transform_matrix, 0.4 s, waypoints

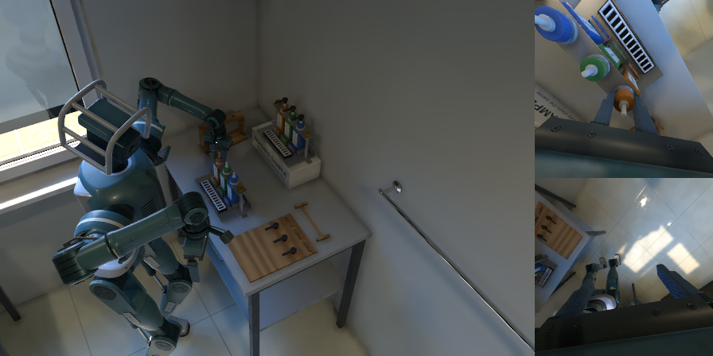R 362 -317 518, 0 0 -100, 0 -100 0, 110. L 260 443 158, 0 0 -100, -96 29 0, 32. Base. Camera 612 -1075 1640, -7 69 -72, 99 11 1
right matrix: 1.000 0.000 0.000 0.362 0.000 -1.000 0.000 -0.317 0.000 0.000 -1.000 0.518; gripper: 0.110
left matrix: -0.286 -0.958 0.002 0.260 -0.958 0.286 0.004 0.443 -0.004 -0.001 -1.000 0.158; gripper: 0.032
base: 0.000 0.000 0.000

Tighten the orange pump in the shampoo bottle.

left matrix: -0.633 -0.774 0.002 0.261 -0.774 0.633 0.001 0.442 -0.002 0.000 -1.000 0.159; gripper: 0.021
